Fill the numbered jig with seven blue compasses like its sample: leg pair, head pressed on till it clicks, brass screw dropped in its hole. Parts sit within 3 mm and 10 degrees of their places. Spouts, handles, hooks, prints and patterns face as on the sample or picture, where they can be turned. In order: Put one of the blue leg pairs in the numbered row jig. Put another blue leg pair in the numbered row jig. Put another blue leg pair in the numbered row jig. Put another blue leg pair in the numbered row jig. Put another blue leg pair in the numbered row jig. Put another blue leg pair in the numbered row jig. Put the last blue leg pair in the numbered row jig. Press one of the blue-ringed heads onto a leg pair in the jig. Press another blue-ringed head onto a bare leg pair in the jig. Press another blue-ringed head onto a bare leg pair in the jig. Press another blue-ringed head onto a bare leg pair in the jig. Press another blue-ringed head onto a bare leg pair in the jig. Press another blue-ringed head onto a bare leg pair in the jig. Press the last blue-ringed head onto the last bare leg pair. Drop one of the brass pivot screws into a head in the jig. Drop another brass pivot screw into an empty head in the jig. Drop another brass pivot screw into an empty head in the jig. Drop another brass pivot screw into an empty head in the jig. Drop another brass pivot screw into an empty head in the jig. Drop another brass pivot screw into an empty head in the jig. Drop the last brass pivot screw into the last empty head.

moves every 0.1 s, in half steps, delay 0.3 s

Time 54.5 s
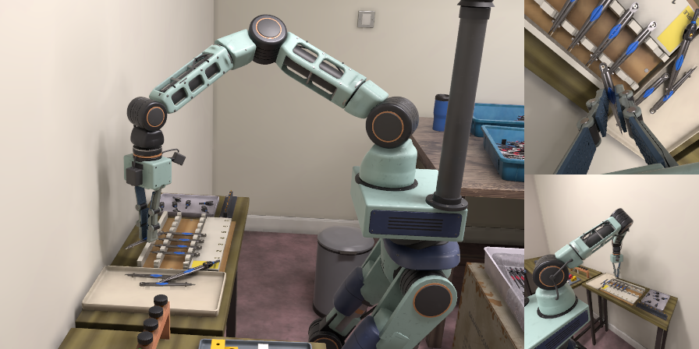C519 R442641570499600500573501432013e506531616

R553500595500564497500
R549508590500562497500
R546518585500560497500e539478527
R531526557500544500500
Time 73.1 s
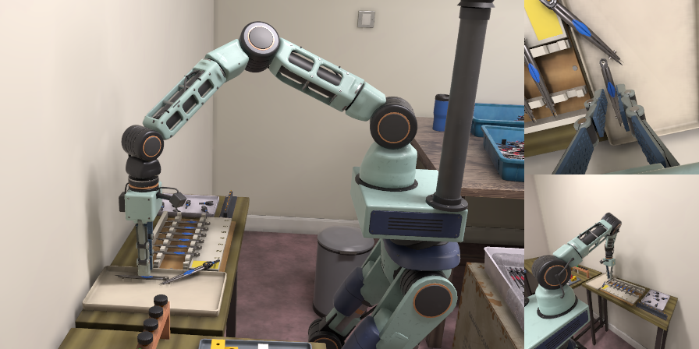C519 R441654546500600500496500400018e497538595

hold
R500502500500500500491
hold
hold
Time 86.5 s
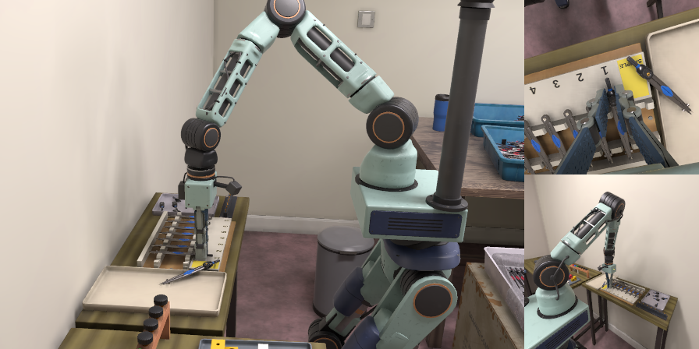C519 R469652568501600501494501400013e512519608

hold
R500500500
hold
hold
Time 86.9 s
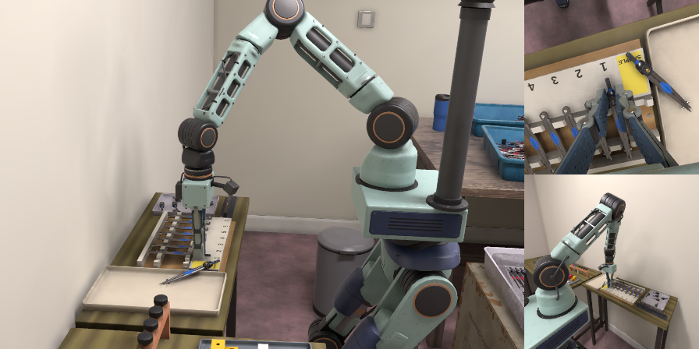C519 R468652568502600501495501400013e512519608

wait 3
R499500498500500500510
R499502498500500500505
hold
hold
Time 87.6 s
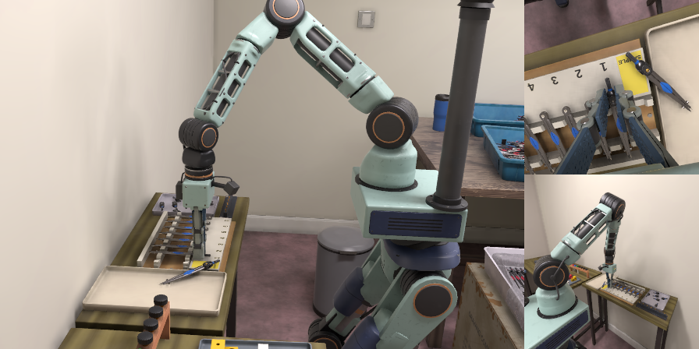C519 R468652568501600501494501400013e512519608

R500492500
R501476502
R498460514501506502500
R490446534500518503500
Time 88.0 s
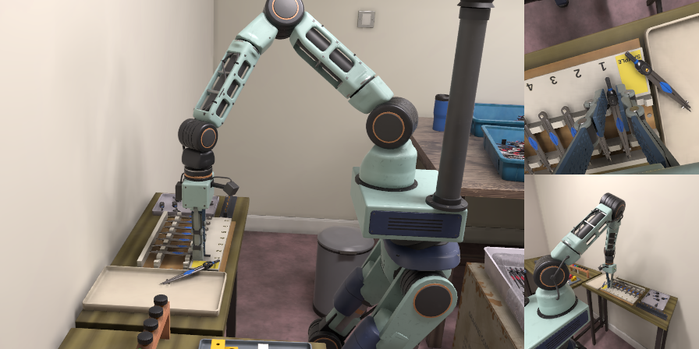C519 R468652568501600501494501400018e512519608

R479452564500532503500
R469474598500540503500
R463494614500542503500e518502546
R461500618502542503500e512510545
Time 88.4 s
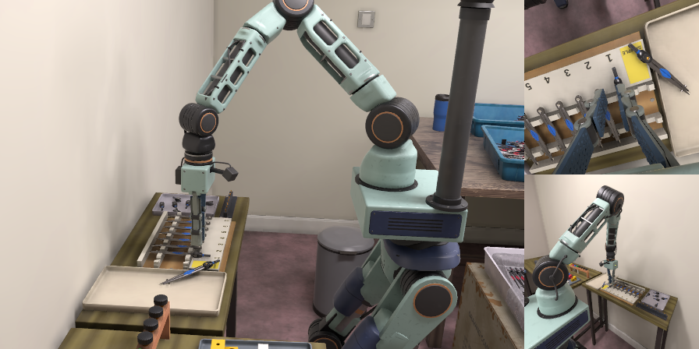C519 R465641578499600501477501403018e520512611

R462500620502544503500
R461500621502544503500
R461500621502544503500
R461502618503544505500
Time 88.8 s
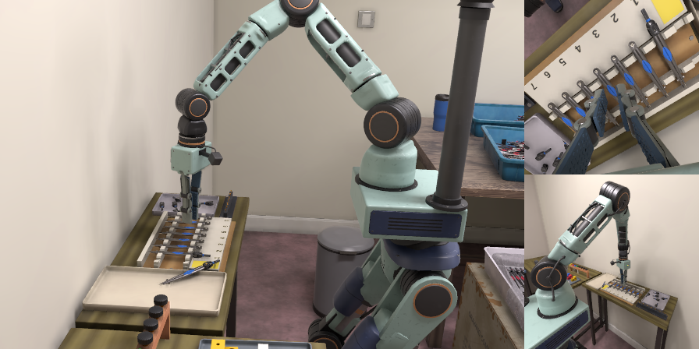C519 R458641600498600502451500413018e523513621

R461500618503542505500e496524532
R462500620505542504500e492530533
R465508616504542502500
R465518606504540502500
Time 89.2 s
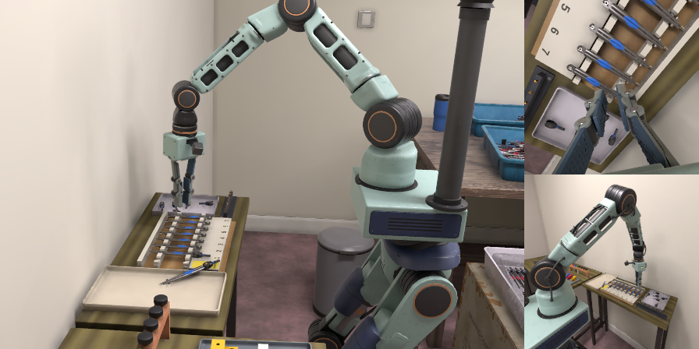C519 R450641627496600504425500434018e523518628

R473530580505534504500
R484538543504524502500
R493532515504514502500
R498516501
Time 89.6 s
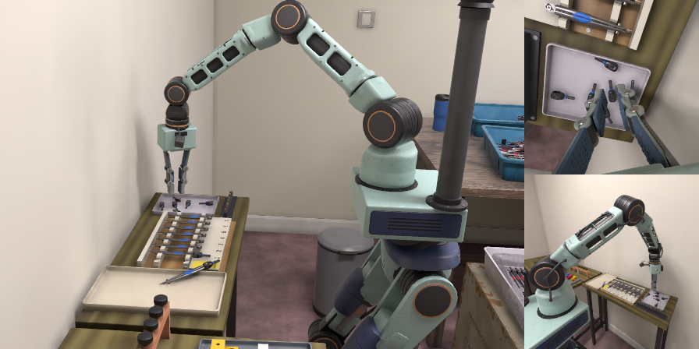C519 R443644650497600508409500459018e518527633

hold
R500498500500500500500
R500500500
hold
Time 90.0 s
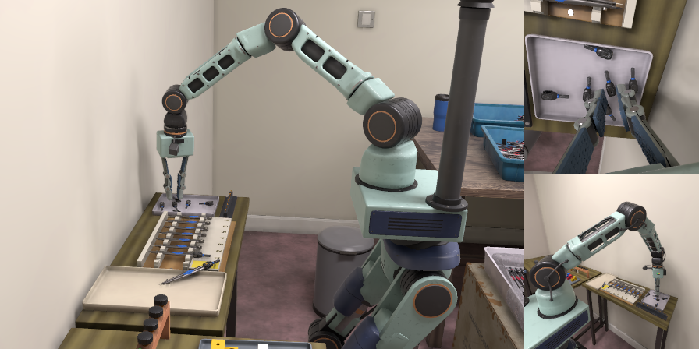C519 R442649651497600509406500465018e516530633

R502510499
R502526499500502500500
R502534499500504500500
R500528500
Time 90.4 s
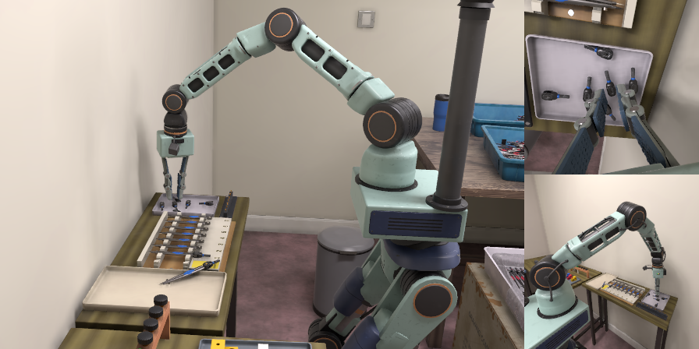C519 R442649651497600509406500465018e516530633

R500516500
R500506500
hold
hold
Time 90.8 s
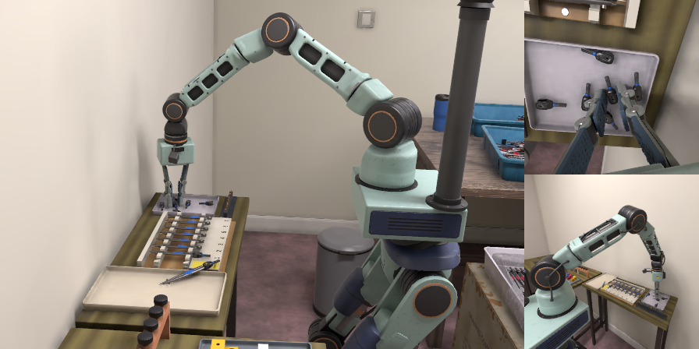C519 R442655651497600509406500467018e514533633

R500500500500500500482
hold
hold
hold
hold
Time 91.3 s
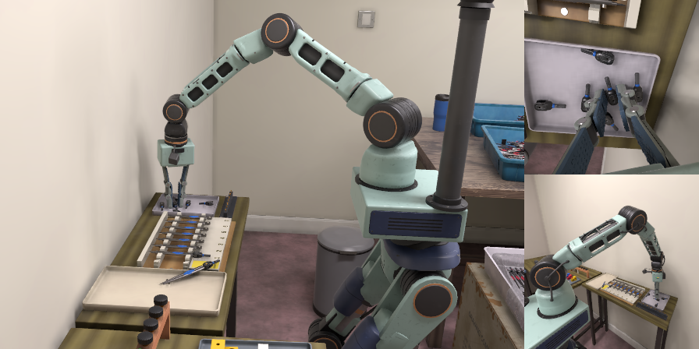C519 R442655651497600509406500467014e514533633

hold
R500492500
R500478500e511490505
R503458493500494500500
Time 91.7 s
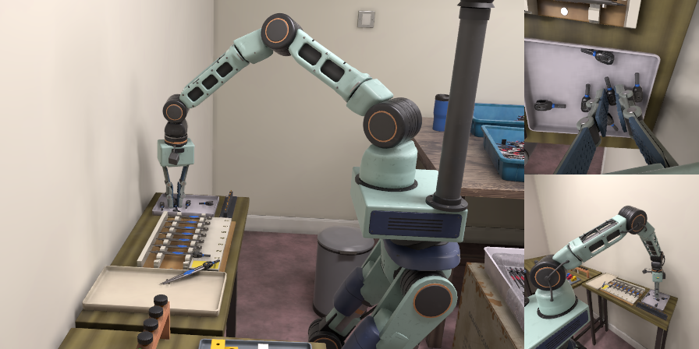C519 R442655651497600509406500467013e514533633

R509436481497482500500
R521436453496468498500
R537456417498458497500
R547480390498454497500
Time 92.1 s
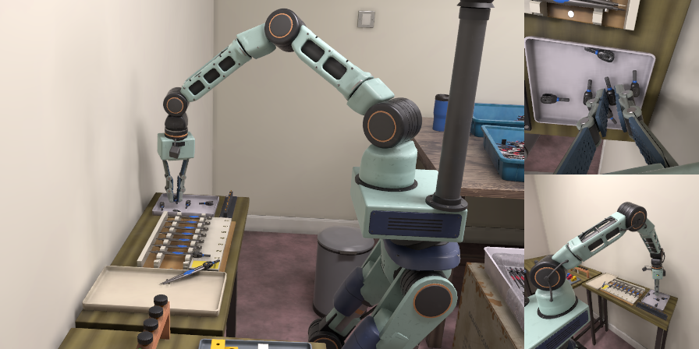C519 R443647650496600508408500461013e518528633

R550494384498454497500e523460477
R549500386497456495500e516472481
R551502385495456493500
R550502381497454495500
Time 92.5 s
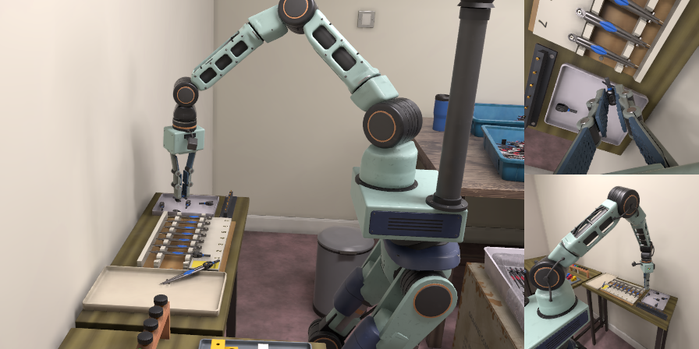C519 R452640628495600506426500433013e524516628

R550500381497454495500
R552500383497454495500
R552502383497454495500e496490471
R545516394499458496500e483504476
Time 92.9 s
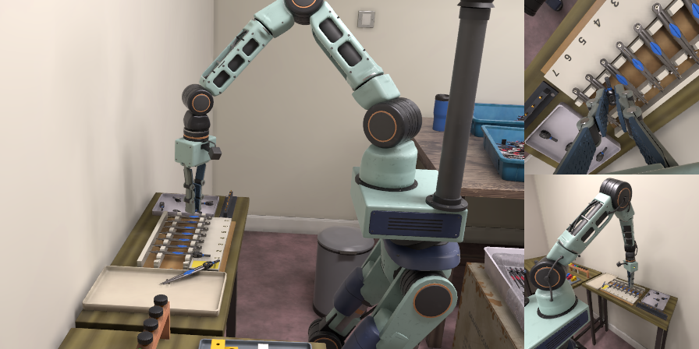C519 R463641603497600503453501412013e526510621

R537540415499460496500e465520475
R524552441498468497500
R510544476498480497500
R503526493499488498500
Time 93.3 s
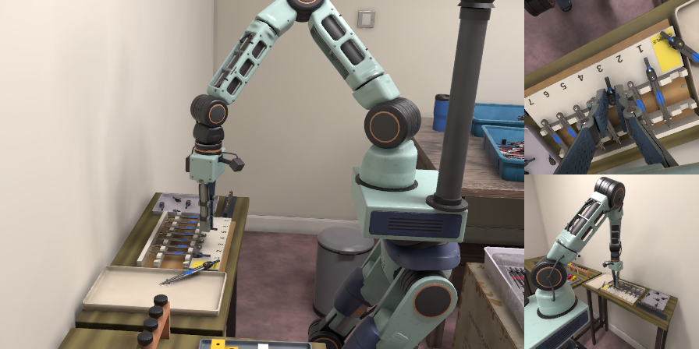C519 R473645580500600502485502401013e522511614

R500510500
hold
hold
hold
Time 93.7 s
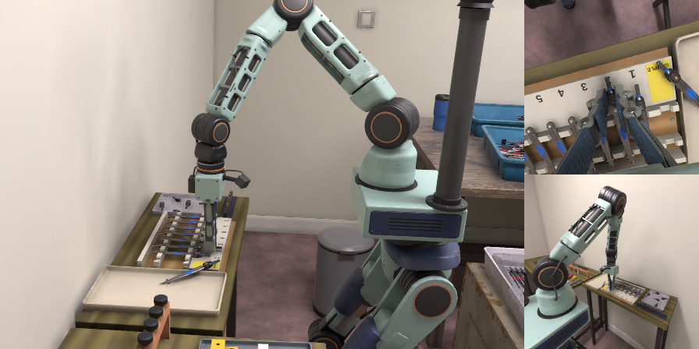C519 R474651577501600501495501400013e518515613

R498500501
R494502502
R494506502
R497510500
R500510500
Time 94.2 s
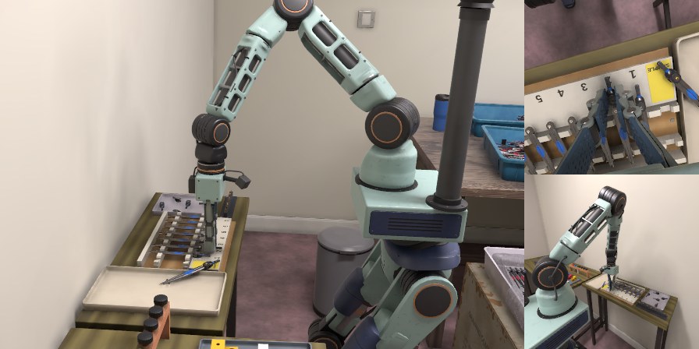C519 R474651577501600501495501400013e517515613

R500500500
hold
hold
hold
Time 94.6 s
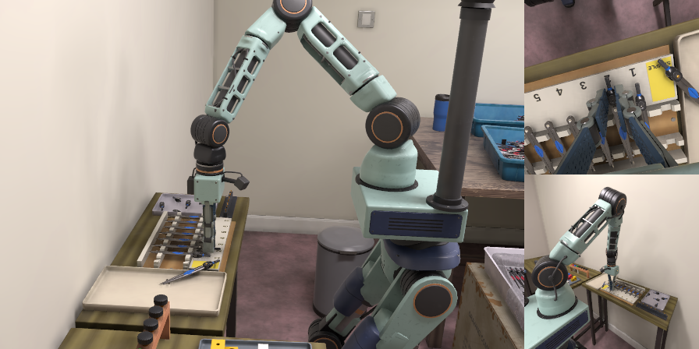C519 R473652577501600501495501400013e517515613

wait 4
R497500500
R493500500
R490500500
R488500501
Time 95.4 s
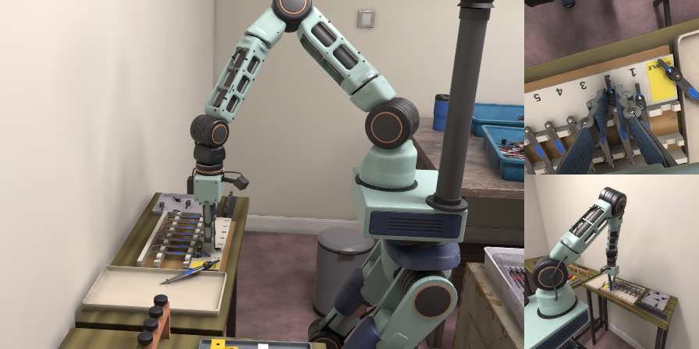C519 R473652577501600501495501400013e517515612

R488500501
R488500501
R490500500
R488500501
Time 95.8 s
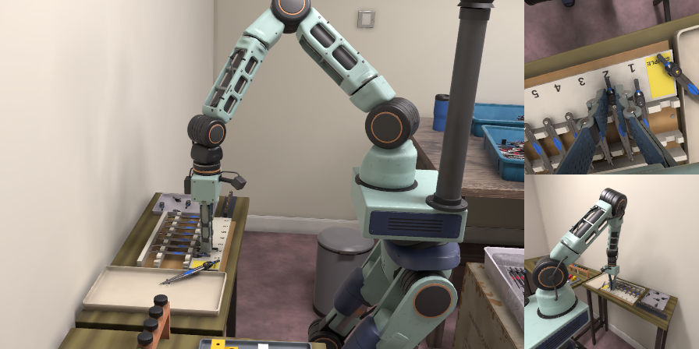C519 R471652577501600501495501400013e516516613

R487500502
R488500501
hold
hold
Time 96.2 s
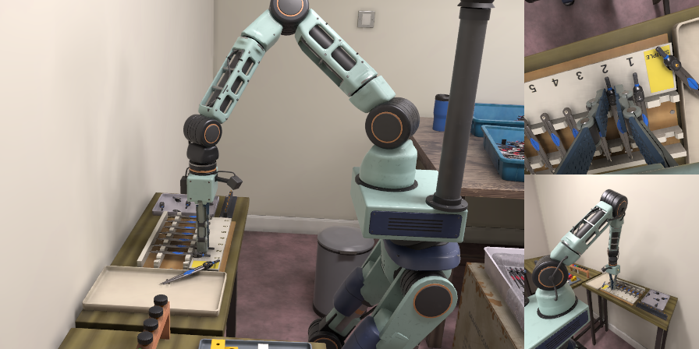C519 R469652577501600501495501400013e515518613

R500500500500500500500
hold
hold
hold
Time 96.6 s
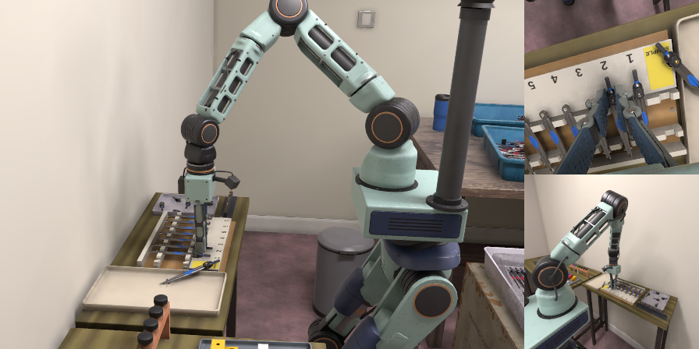C519 R468652577502600501495501400013e515518613

R500500500500500500510
R500500500500500500505
hold
hold
R498498501
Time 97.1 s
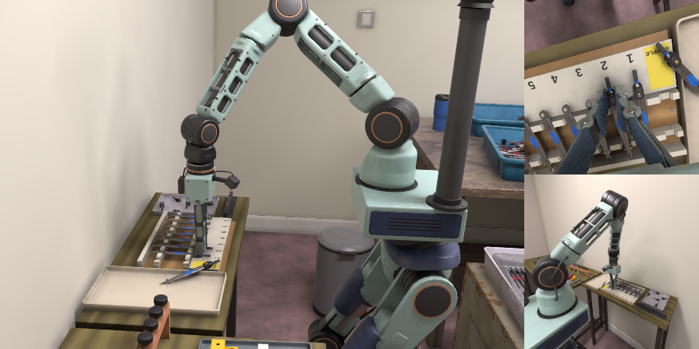C519 R468652577502600501495501400017e515518613

R497486500498500501500
R495470503500506503500
R494452519501520502500
R490448541501536502500
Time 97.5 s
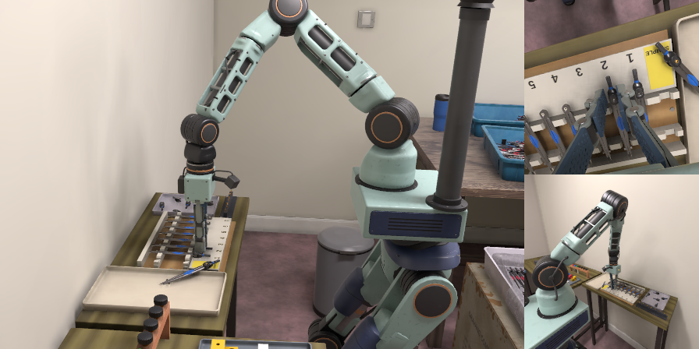C519 R468651577501600500495501400018e516517613

R484464578500548503500
R477484602500556503500e528490532
R475496613501562504500e519500533
R476500615502562503500
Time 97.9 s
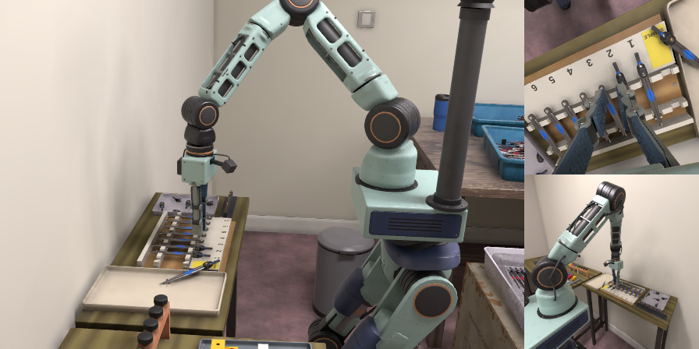C519 R466641586499600501471501404018e523511615

R475500616502562503500
R475502613502560503500
R475502613504560502500
R475500613504560502500e493520525
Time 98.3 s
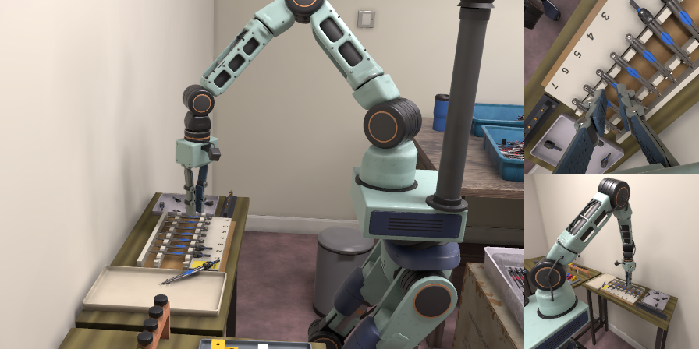C519 R460640612498600502430500428018e526511622

R474500612504560502500e491524526
R475504613506562501500e485528523
R478518604506560501500
R480530583506550501500
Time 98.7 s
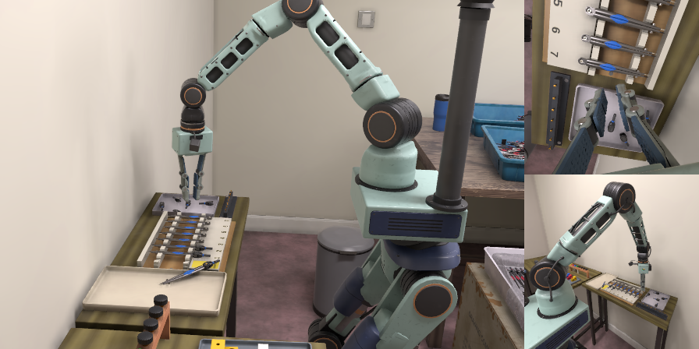C519 R455641637498600506406500467018e525516627

R488536548504536502500
R496534518504522502500
R500520503503510500500
hold
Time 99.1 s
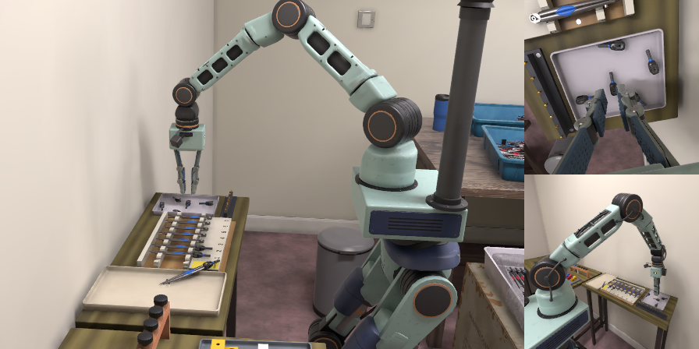C519 R451646655501600509400501505018e519524631

hold
hold
R500518497
R500534497
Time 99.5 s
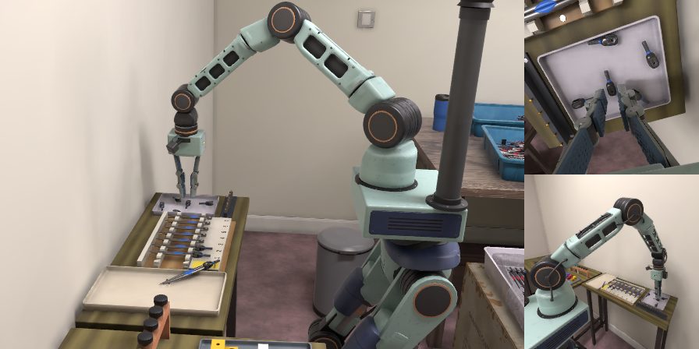C519 R451649655501600510400500509018e518525631

R502534499
R500522500
R500510500
hold
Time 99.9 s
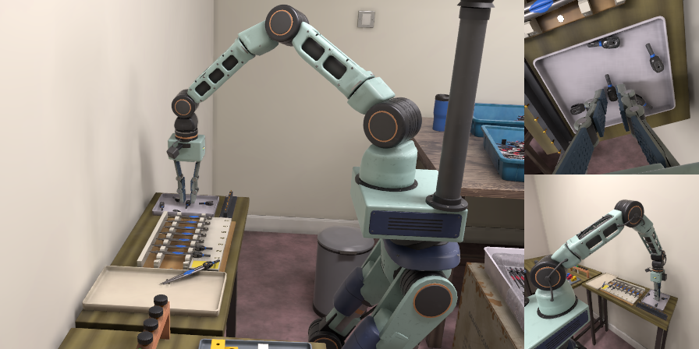C519 R451654655501600510400500509018e516528631

hold
R500500500500498500482
hold
hold
hold
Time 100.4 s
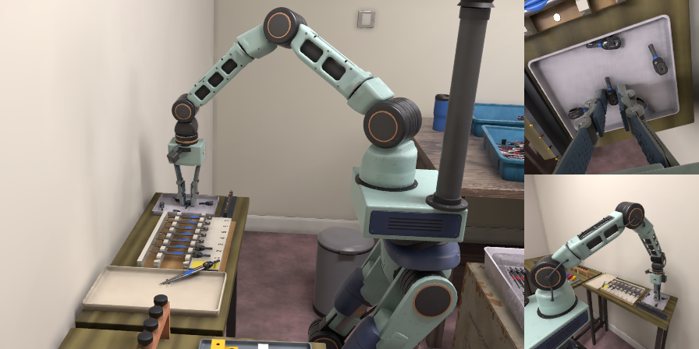C519 R452655655501600510400500509017e515529631

hold
hold
R500498500
R500486500
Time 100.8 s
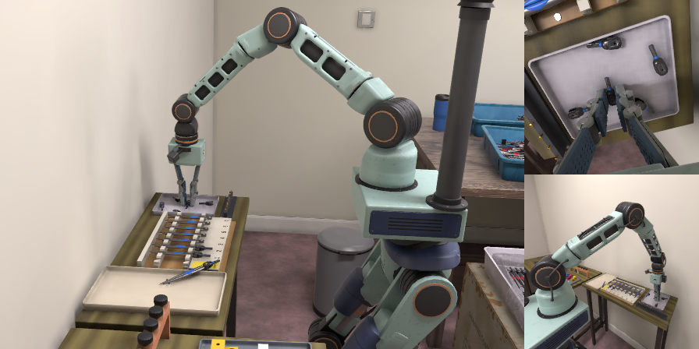C519 R452655655501600510400500508013e515529631

R500470497498498501500
R503450490498484501500
R510434476497466500500e539458499
R523446442496450498500e543452494
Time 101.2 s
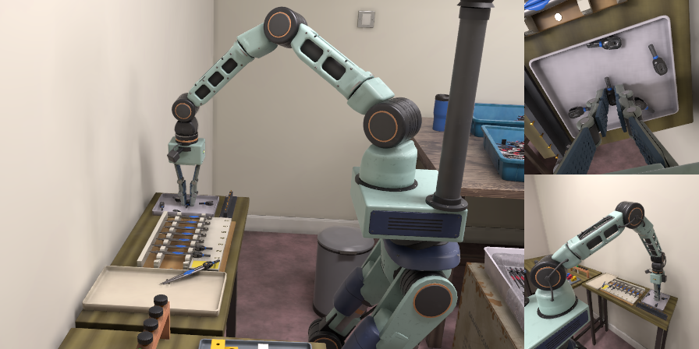C519 R451653655501600510400500508013e517527631

R532466411496440498500e537452483
R536486391496436498500e528458478
R539496389498436497500e522468479
R539500389497438495500
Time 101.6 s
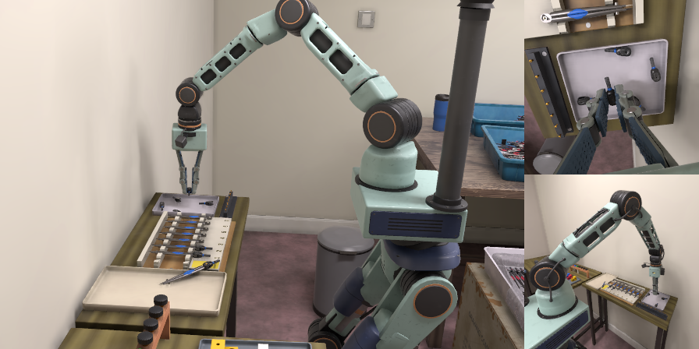C519 R455642646498600507402500479013e525516629

R539500389495438496500
R539500386495436496500
R539502386497438495500
R539504389498438494500e493494480
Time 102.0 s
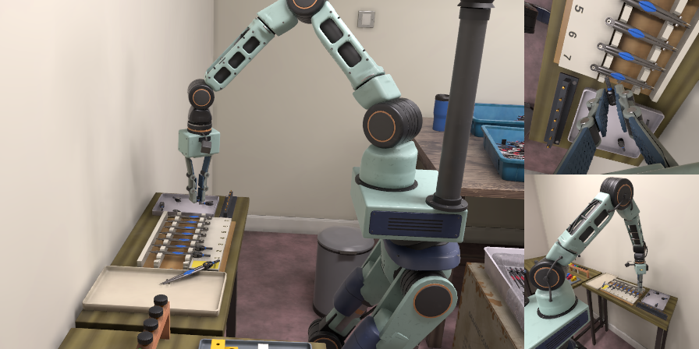C519 R463640621497600504424501435013e529510623

R537510393499438496500e487502485
R529532416498444497500e472516488
R519552440498454497500e460530492
R510548469498468497500
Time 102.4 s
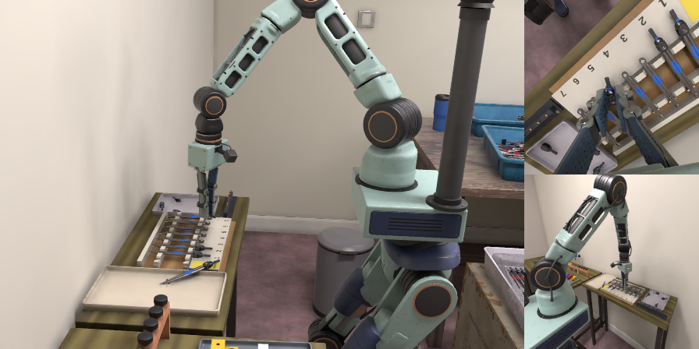C519 R472641594499600502468502405013e528508618

R505532489499480498500
R500514500
hold
hold
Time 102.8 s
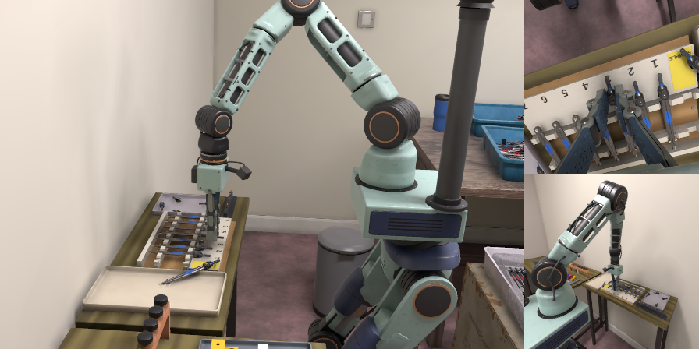C519 R475650585501600501493501400013e521513617

hold
R498500501
R496502501
R496506501
R497510500
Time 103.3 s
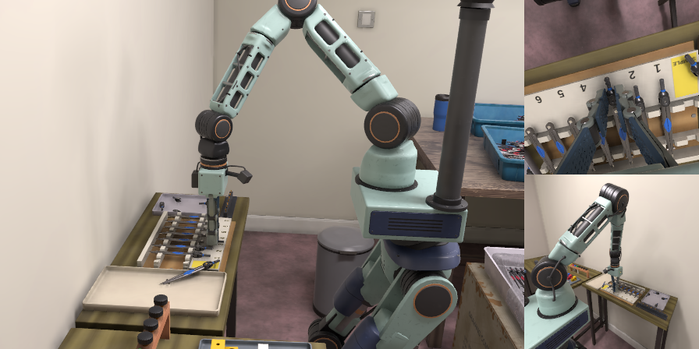C519 R475651585501600501495501400013e521514617

R498510501
R500500500
hold
hold
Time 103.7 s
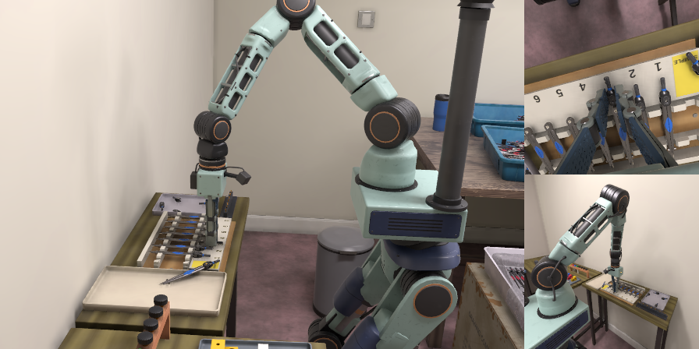C519 R474652586501600501495501400013e520514617

hold
hold
hold
hold
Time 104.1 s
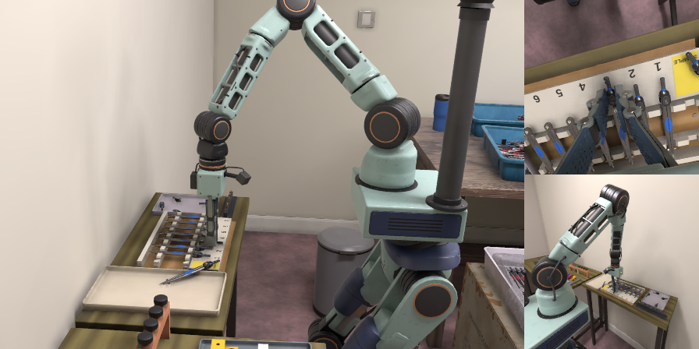C519 R474652586501600501494501400013e520514617

R498500501
hold
R496500501
R490500500
R487500499
R488500501
R490500500
